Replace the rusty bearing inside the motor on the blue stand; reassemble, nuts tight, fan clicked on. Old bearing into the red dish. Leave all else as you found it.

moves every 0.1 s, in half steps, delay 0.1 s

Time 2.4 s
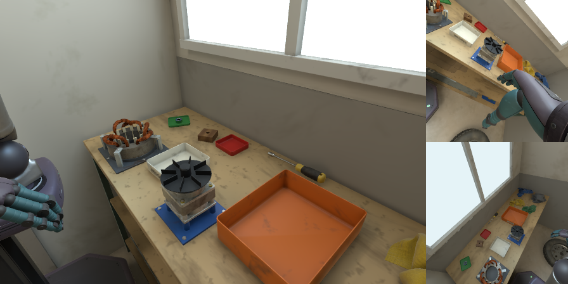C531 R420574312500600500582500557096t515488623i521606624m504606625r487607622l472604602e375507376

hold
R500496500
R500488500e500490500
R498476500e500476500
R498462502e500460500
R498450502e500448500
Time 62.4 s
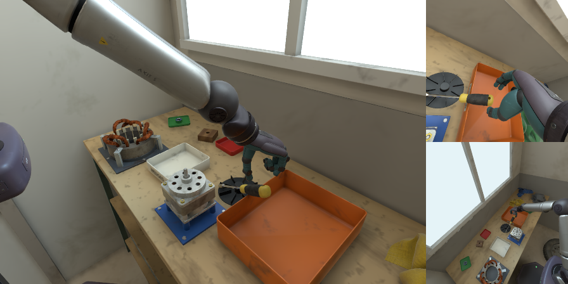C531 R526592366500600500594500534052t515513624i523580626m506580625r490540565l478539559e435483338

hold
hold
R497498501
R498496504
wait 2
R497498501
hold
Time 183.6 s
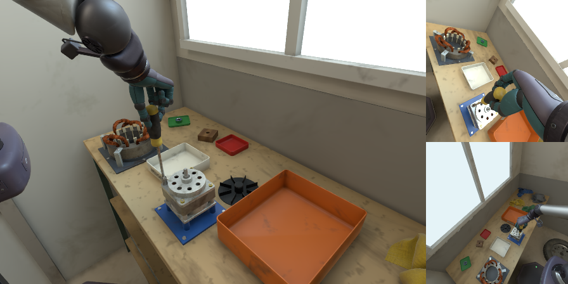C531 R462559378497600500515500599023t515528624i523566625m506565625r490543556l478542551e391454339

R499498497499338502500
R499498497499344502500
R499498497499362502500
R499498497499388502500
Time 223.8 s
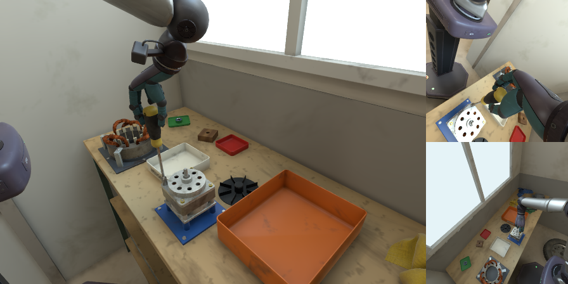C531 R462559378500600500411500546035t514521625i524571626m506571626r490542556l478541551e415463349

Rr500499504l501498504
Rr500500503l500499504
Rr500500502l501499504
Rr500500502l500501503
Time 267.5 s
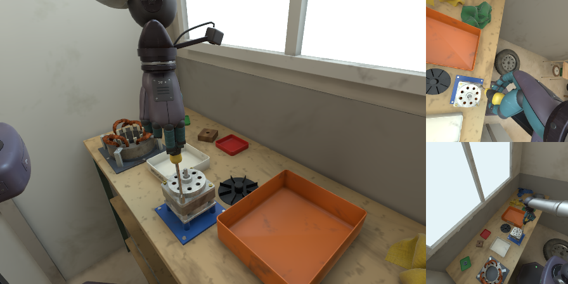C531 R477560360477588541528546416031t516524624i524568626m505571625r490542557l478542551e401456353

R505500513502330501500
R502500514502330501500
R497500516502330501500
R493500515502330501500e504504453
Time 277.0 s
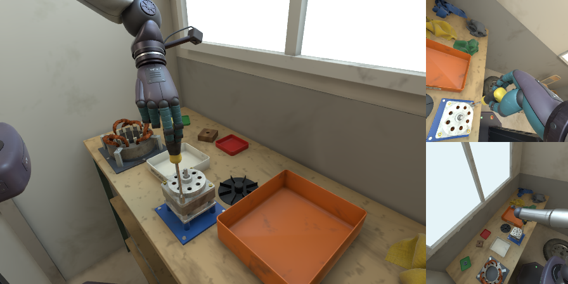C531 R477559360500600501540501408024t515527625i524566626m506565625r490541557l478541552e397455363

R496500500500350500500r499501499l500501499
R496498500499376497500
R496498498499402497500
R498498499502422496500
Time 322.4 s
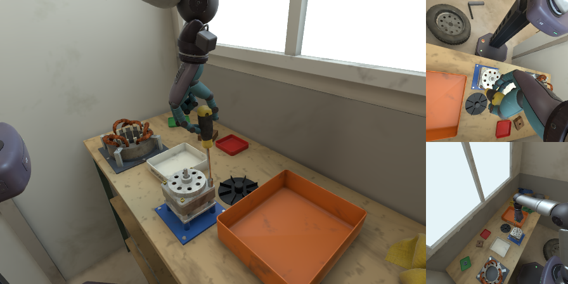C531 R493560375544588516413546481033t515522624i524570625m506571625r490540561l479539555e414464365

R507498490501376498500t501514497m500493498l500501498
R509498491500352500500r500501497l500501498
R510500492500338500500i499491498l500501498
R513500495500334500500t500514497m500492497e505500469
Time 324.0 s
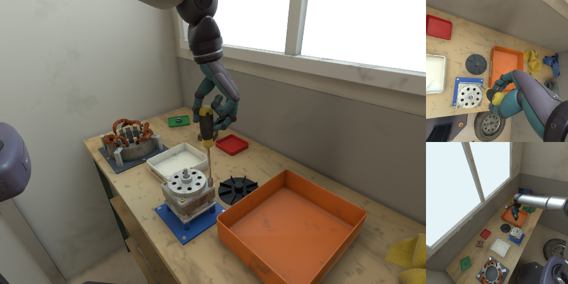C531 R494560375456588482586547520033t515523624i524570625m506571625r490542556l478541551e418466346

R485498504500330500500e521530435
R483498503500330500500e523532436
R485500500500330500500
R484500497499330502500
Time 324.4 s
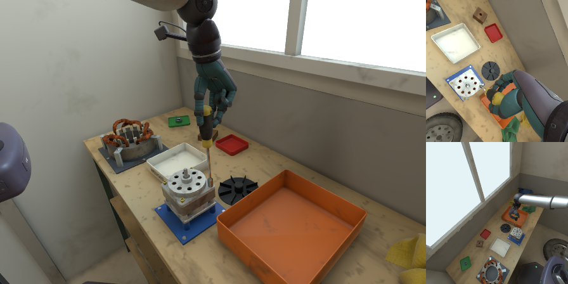C531 R494560376486588455539547579033t515523624i524570625m506571625r490542556l478541551e421469336

R485500493499330502500
R486498492500330500500
R488498488500330500500e522542453
R491498487500330500500e523542455
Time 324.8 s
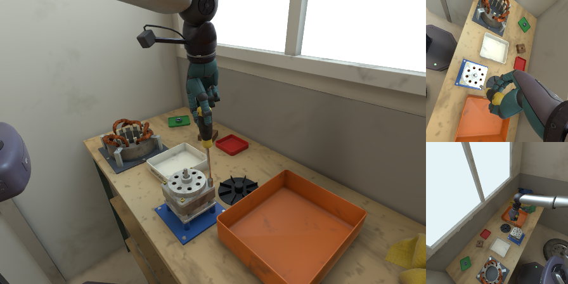C531 R493560375525588461464546581033t515523624i524570625m506571625r490542556l478541551e424475328

R493500486498332499500e523542460
R497500488498350499500e519536469
R499500488498372499500
R499500493498412499500
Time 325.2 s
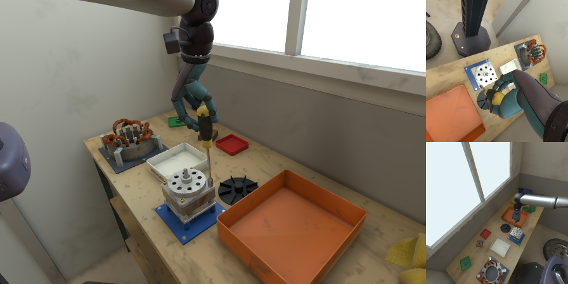C531 R493560375547588494415547525033t514523624i524570625m506571625r490542556l478541551e427481321

R500500496500448500500
hold
R498498499
hold
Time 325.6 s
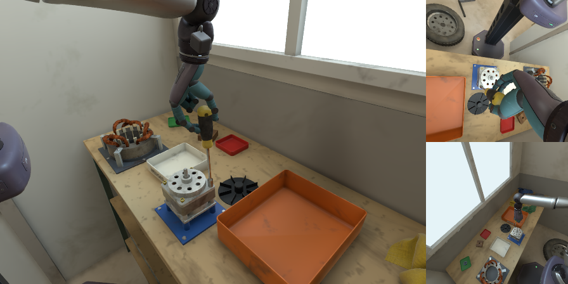C531 R493560374545589512412546491033t514523624i524570625m506571625r490542556l478541551e428483319

hold
Rt501512497i499492498m500493498r500501499
Rt501505499i500497499m500497499
Rt500499500i500501500m500501500r500499500
Rt500497500i500503500m500503500r500499500
Rt500496500i500504500m500505500
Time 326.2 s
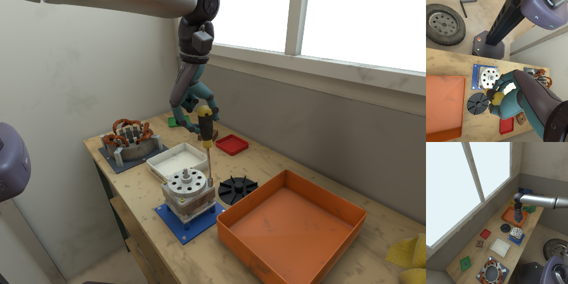C531 R493560375545589512412546490035t514522624i524571625m506571625r490542556l478541551e428483319

hold
Ri500503500r500500501l500499501
Rr500499504l501498503
R498500499500502500500l501498505
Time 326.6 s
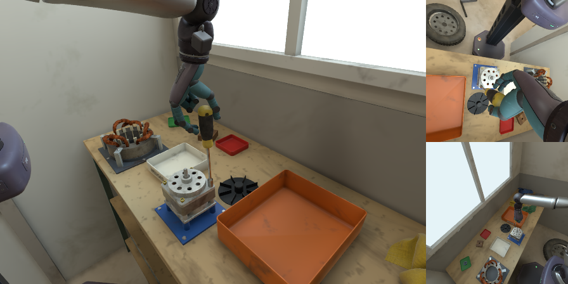C531 R493560374545588512412546490042t514518624i524575625m506576625r490541557l478541552e428483319

R497496501499520502500t501499500r500499507l500499503
R498492504499548506500l500500502
R499486508500586509500r500500504l500500502
R499484511501618512500r500500502
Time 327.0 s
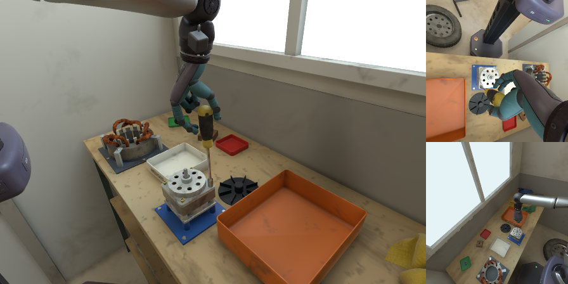C531 R493560374545589506411545501043t515518624i524576625m506576625r490540564l478539556e428483320

R501484512503642512500r500500502e494482519
R504488511505654513500l501500502
R505490509508660512500
R506494505511660509500
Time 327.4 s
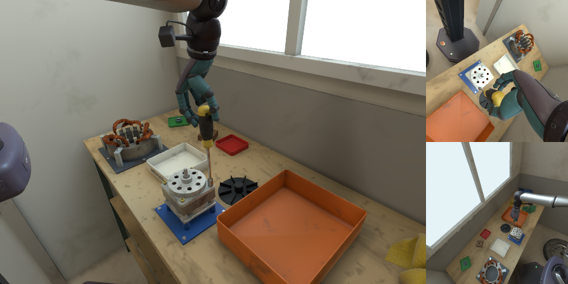C531 R493558375533592478431539561044t515518624i524576625m506576625r490540566l479539558e427480323

R507496503513660506500l500500501
R506498501514662504500
R507498499514662502500
R506498496514662498500e436438539
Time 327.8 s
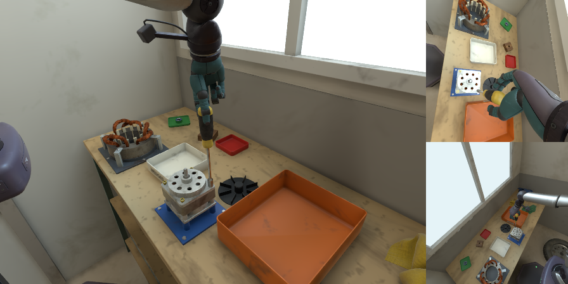C531 R493558375505594467498533594044t515518624i524576625m506576625r490540566l479539559e422474325

R506496496513662495500
R502496495512660492500
R502496495511658490500
R501496494510654487500
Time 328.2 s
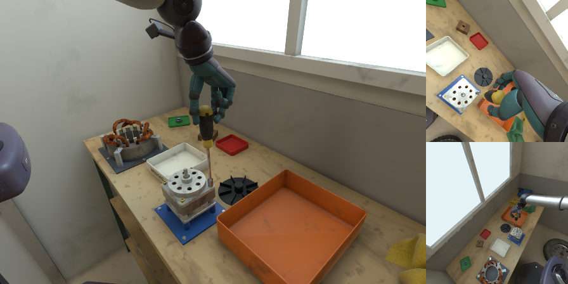C531 R494558375482596478570528566044t515518624i524576625m506576625r490540566l478539559e413465333

R499496493507650485500
R497494492505646485500
R496494494500644485500e472484599
R496494494498644486500
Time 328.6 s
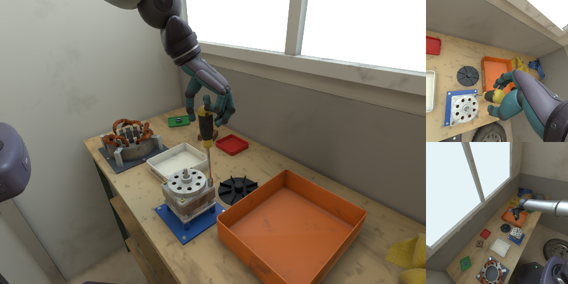C531 R493558375479598498598521497044t515518624i524576625m506576625r490540566l478539559e404458349

R496496494495646487500
R498496495491650487500
R497498497488656488500
R495498498484660491500
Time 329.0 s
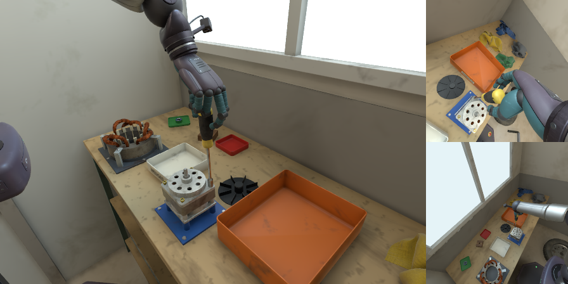C531 R494557375488599510570515430044t515518624i524576625m506576625r490540566l478539559e404458362

R494498499484662493500e578562575
R493502501484662497500
R494506504485656500500
R494508504485638504500
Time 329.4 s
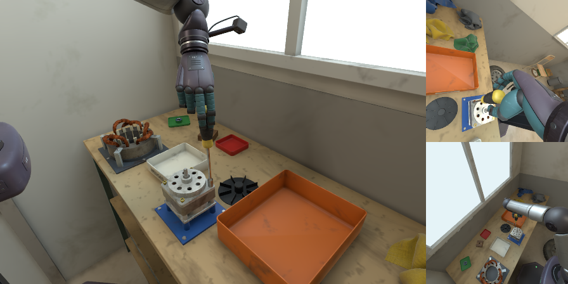C531 R494557374500600508495508400044t515518624i524576625m506576625r490540566l478539559e413465374

R496510505486612507500
R495506502490574507500
hold
hold
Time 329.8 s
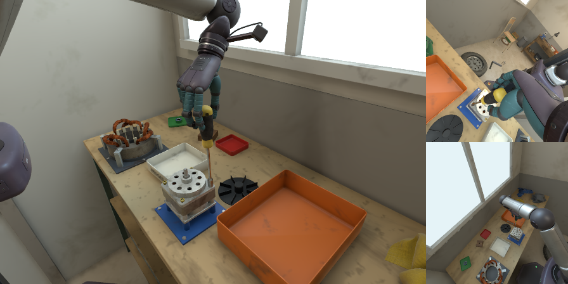C531 R494559375501600500442501419044t515518624i524576625m506576625r490540566l478539559e425477380

hold
R498500499
hold
Rt500505500i500495500m500495500
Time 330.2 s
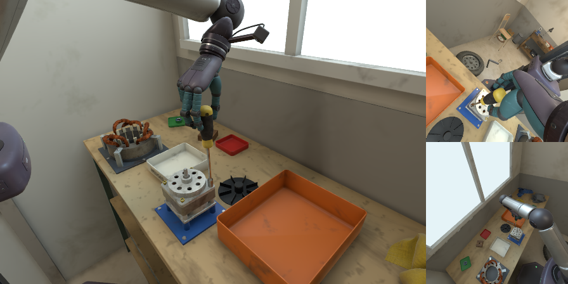C531 R493559375500600500439500421044t515518624i524576625m506576625r490540566l478539559e427478380

hold
Ri500495500
Rt500503500i500495500m500495500
Rt500503500i500495500
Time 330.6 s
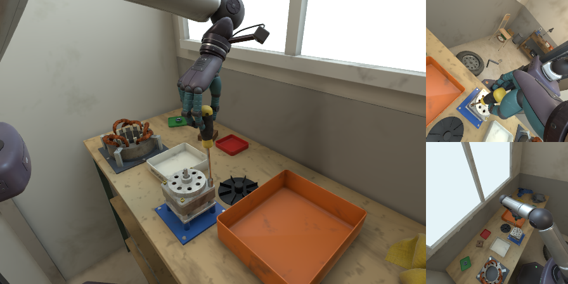C531 R494559375500600500439500421034t515522624i524571625m506571625r490540566l478539559e427478380

Ri500495500m500495500
Rt500503500i500495500m500495500
Rt500499500i500499500m501500500
Rt500507499i499497499m500498499r500500499
Rt501514497i499495498m500496498r500500497l501500497
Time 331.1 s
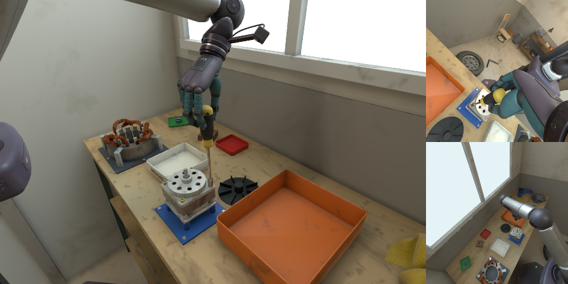C531 R493559375500600500439500421030t515522624i524566626m507567625r490540566l478539559e427478380

Rt501518495i499492497m499493497
Rt501516496i499492498r500500497
R498498499500494500500t501516496i498491498m500492497r500500497l501500498
R498498499500472500500l501501498
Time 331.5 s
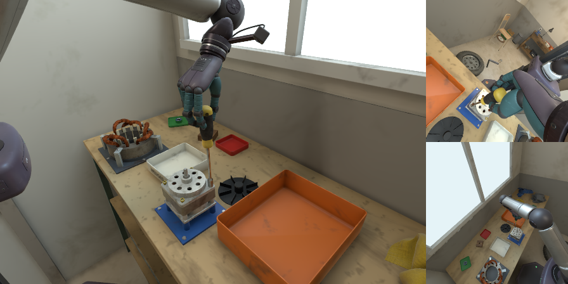C531 R494559375500600500439500421026t515525624i524566625m506566625r490540563l479539556e427478380

R498498499500440500500r500500497l500500498
R498498499500402500500r500500497l500500498e441444491
R496498498500370500500
R496498498500348500500r500501497l500501498
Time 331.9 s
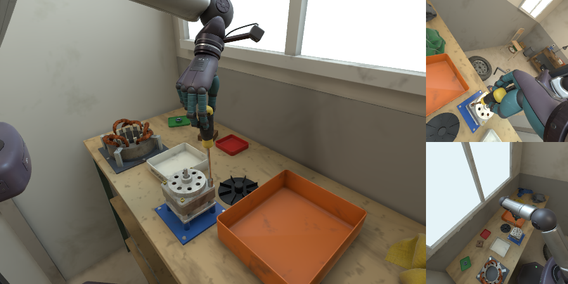C531 R494559375500600500466500406026t515525624i523566625m506566625r490540559l479539554e423475380

R498498499500338500500
R497498501500334500500
R497500501501334498500
R495500502501336498500r500501499l500501499
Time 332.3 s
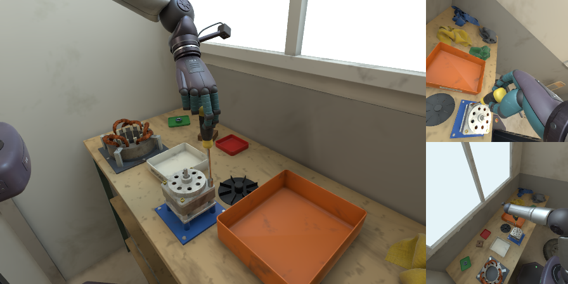C531 R494559374499600501545501411026t515525624i523566625m506566625r490541557l479540552e409463374

R496500500501342498500e438460410
R496500500499362497500
R496500498499384497500r499501499
R496500498502402496500
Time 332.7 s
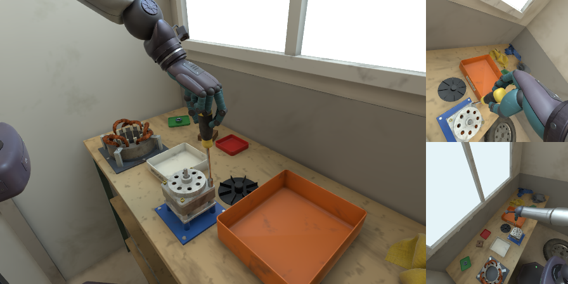C531 R493559375499600500595501470026t516525624i523566625m506566625r490542556l478541551e398455361

R499500497501412498500
R500500496501416498500
R501500494501416498500e524522375
R502500496503416499500
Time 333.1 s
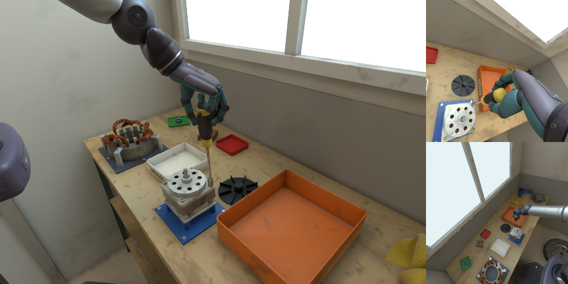C531 R493559375499600499599501517026t516525624i523566625m506566625r490542556l478541551e398455348

R500500496504410500500
R501500498504392502500
R500498496504368502500
R500498496504350502500
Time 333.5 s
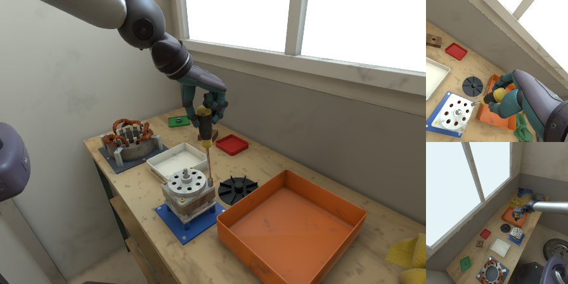C531 R493559375499600498579502561026t516525624i523566625m506566624r490542556l478541551e403461327

R501498492504338500500
R501498492504334500500
R501498494505332502500t499516496i499491498m500493498r500501500
R500500496503332503500
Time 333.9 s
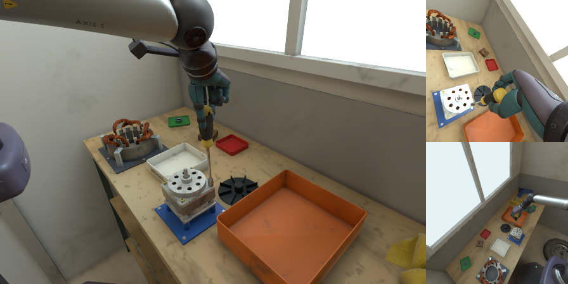C531 R494559375501600498509502600026t516525624i523566625m506566625r490542556l478541551e418484305

R497500497503336503500
R496500498501356503500
R495500498500380504500
R496498498500420504500
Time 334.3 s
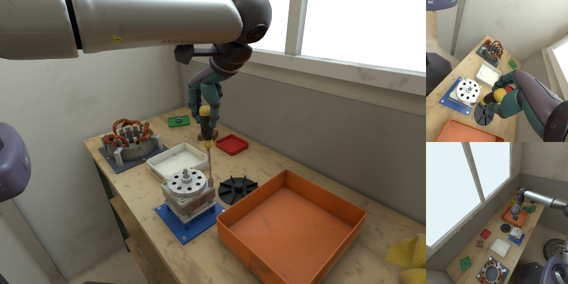C531 R494559375501600500433501575026t514525624i524565626m506566625r490543556l478541551e436500313

hold
hold
hold
R496500498t502516496
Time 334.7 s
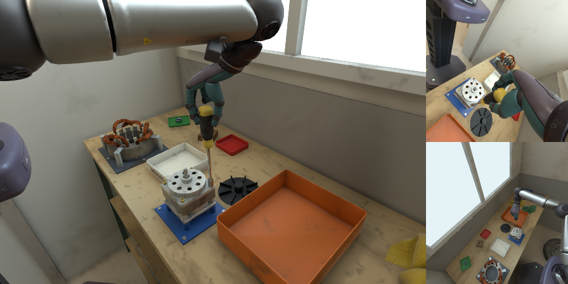C531 R494559375500600500416500555026t514525624i524565626m506566625r490543556l478541551e442504321

hold
Rt502512497i499494498m500494498
Rt500504499i500498499m500498499
Rt500499500i500501500m500501500
Rt500497500i500503500m500503500
Rt500495500i500505500m500505500
Rt500487500i500516500m500514500r500499502l500499501
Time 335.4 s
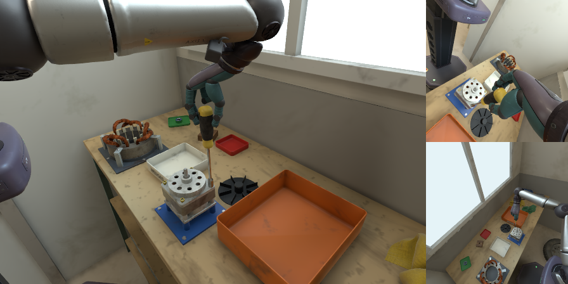C531 R494559375499600500416499554031t514523624i524568625m506569625r490543556l478541551e442504321

Rt500491500i499514500m500512500r500498506l501498505
Ri499508500m500508500r500499504l500499504
Rt501499500m500501500r500499503l500499503
Ri500499500r500500502l500500502
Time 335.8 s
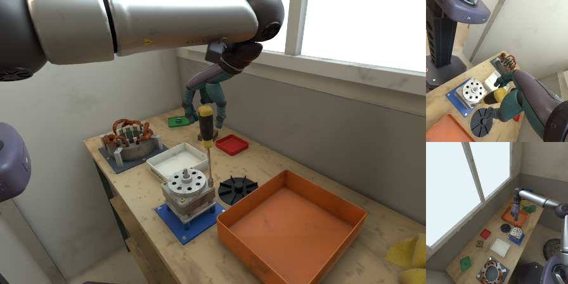C531 R494559375499600500416499554053t514513624i523581626m506581625r490541561l478540555e442504321

R497496501500504500500
R498496499500526500500r500500502l501500502
R496494498501556498500r500500502e473486453
R497492497499596497500r500500502l500500502
R497490497501628498500r500500502l500500502
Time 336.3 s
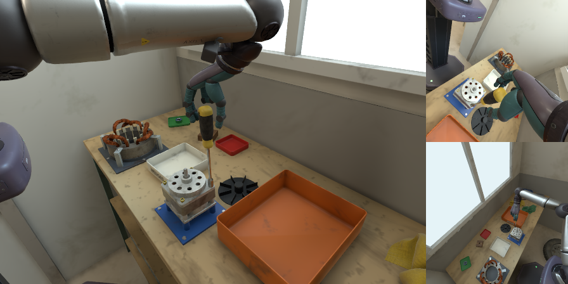C531 R494559375499600500422500562053t515513624i523581626m506580625r490541563l479539557e441503319

R497488497500650500500
R496488498502662501500
R496488498503666499500r500499501
R496490498503668499500
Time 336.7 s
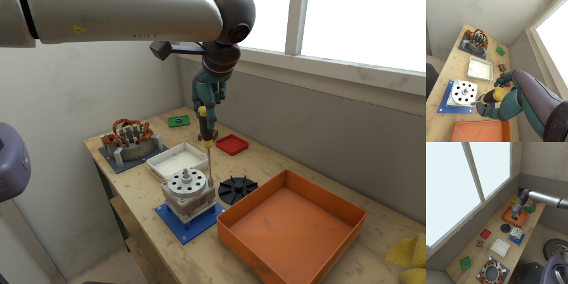C531 R494557374500600499480501598053t515513624i523581626m506580625r490541565l478539559e427493306

R496494498501670498500
R496498498501666498500
R497500497502648496500
R499496497502620495500
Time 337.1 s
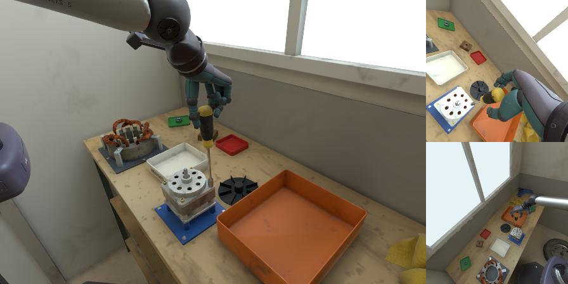C531 R494557374498600499561503579053t515513624i523581626m506580625r490540566l478539559e408470314

R500490496502582495500
hold
hold
hold
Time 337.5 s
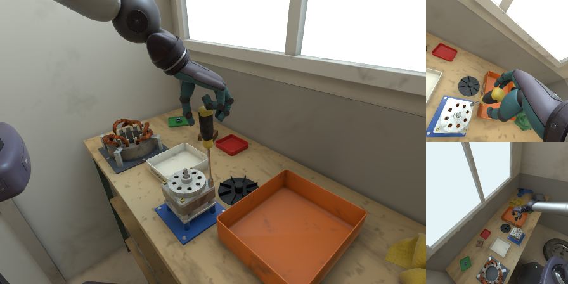C531 R494557374499600500593501537053t515513624i523581626m506580625r490540566l478539559e400457335

hold
hold
hold
Rt502515500i498489500
Ri499490500
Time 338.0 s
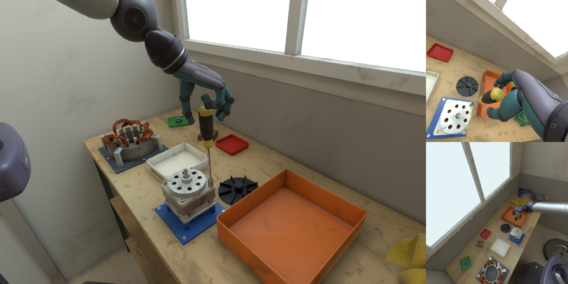C531 R494556374500600500594500534053t515513624i523581626m506580625r490540566l478539559e399457337

Ri499486498
Ri500485497
Ri499486497
Rt500503500i499486496
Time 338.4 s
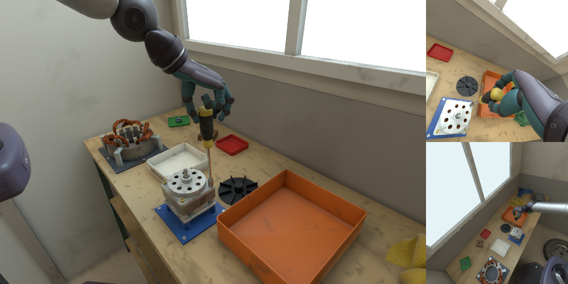C531 R494556374500600500594500535033t517526624i522567625m506580625r490540566l478539559e399457337

Rt500506500i498486495
Ri499485494
Ri499485493
Ri499485493
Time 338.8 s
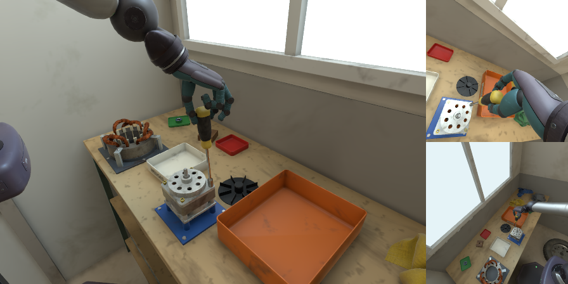C531 R494556374499600500594501535034t515521626i522560623m506580625r490540566l478539559e399457337

hold
hold
hold
R498498499501500498500
R500498500
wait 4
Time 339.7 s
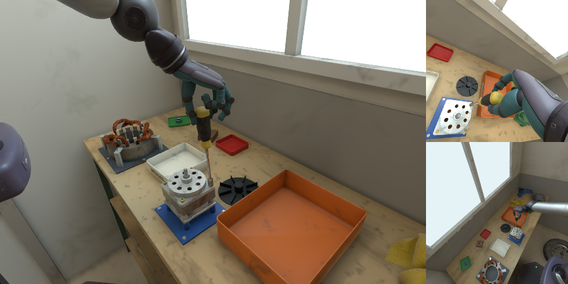C531 R494556374499600500594500535035t514520626i522558622m506580625r490540566l478539559e399457337

R498496499
R498494499
R498490499
R498486499
R498484499
R498478499
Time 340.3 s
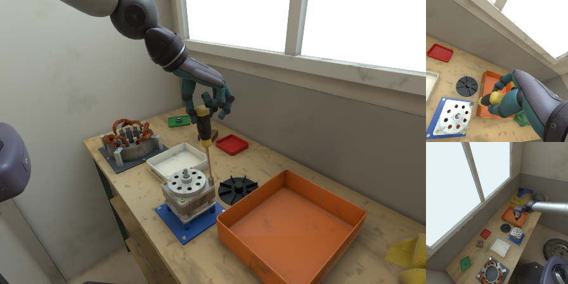C531 R494555374500600500594500535035t514519626i522558622m506580625r490540566l478539559e399457337

R498456499
R501432503
R515418525504500502500e486494502
R534426555505500502500e517504506
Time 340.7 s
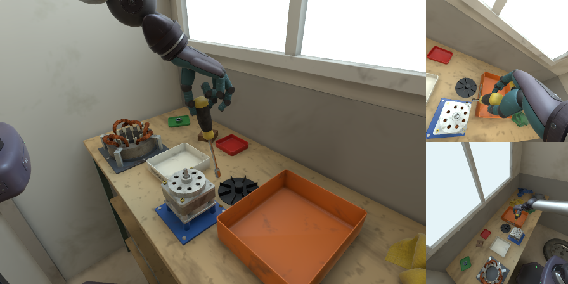C531 R494549374500600500594500535035t514518626i522557622m506580625r490540566l478539559e396455337

R555470587510500507500e565524512
R572520612511500509500e606542522
R583560628513500510500
R586580634513500510500
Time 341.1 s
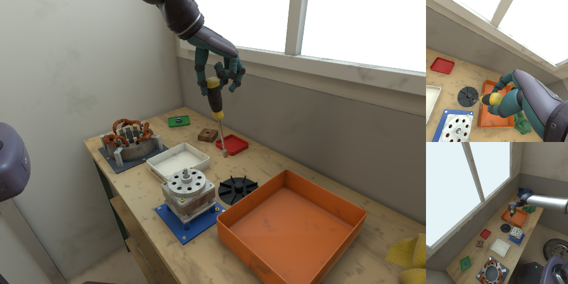C531 R502544387496600505594502535035t514518626i522557622m506580625r490540566l478539559e402458339

R587586636514500508500
R585588637514500508500
R585588637514500508500
R585590637514500508500
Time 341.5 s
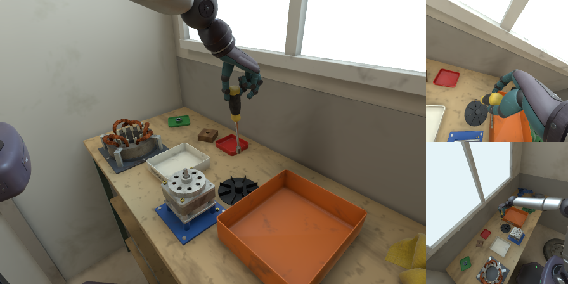C531 R516557407491599512594505535035t514518626i522557622m506580625r490540566l478539559e423469346

R587590636514500508500
R585588633514500508500
R573584615512502508500
R559578593511502505500
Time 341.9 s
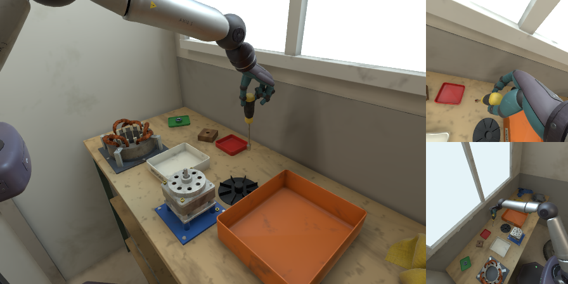C531 R529570428485597518593508536035t514518626i522557622m506580625r490540566l478539559e439487359

R537570559
R519560531
R508546510
R505532498
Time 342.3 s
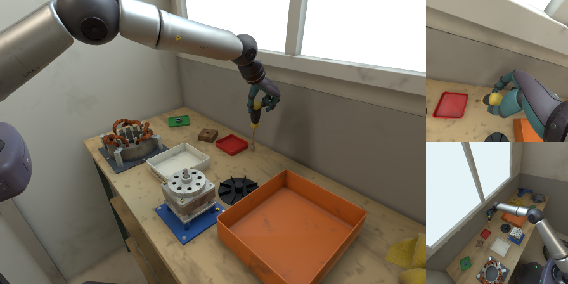C531 R535581438483596522593508535035t514518626i522557622m506580625r490540566l478539559e447503368

R512524483497500497500
R521520468492500494500
R535530448485500489500
R544542437480500486500e512536497
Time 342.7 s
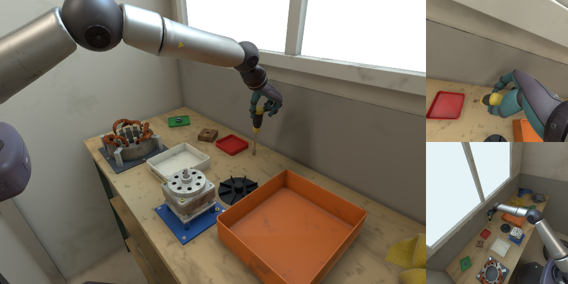C531 R537585435485597520593507535036t514518626i522556621m506580625r490540566l478539559e448506368

R553560427477500483500e515546500
R556576425474500479500e518554504
R554592426471500478500
R551598427470500475500
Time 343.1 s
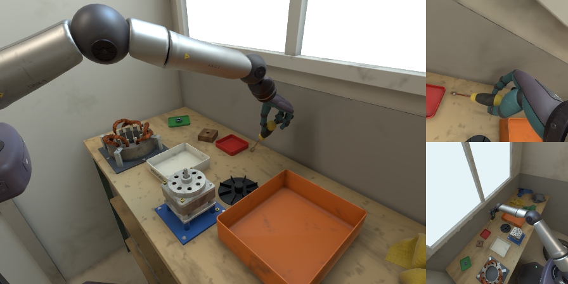C531 R546594425493599509594503535036t514517626i522554620m506580625r490540566l478539559e450511368

R545610435470500475500
R538618445470500475500
R530618459471500478500
R520608472473498481500
